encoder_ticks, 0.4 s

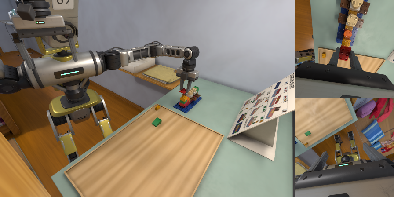R joints 158 20 -106 95 -27 98 -110, 271 -44 409, 0 0 -100, 0 -100 0, 110. L joints 90 98 -80 98 92 -100 -76, 310 541 143, 0 -1 -100, 97 25 0, 31. Torso joints 305. Base. Camera 793 -50 563, -69 47 -56, 56 83 1
3842,2278,846,3125,1740,3159,792,110,3073,3166,1135,3158,3093,912,1184,31,305,0,0,2048

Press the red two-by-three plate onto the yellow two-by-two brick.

3842,2277,846,3125,1740,3159,792,110,3063,3167,1128,3144,3086,929,1169,0,305,0,0,2048
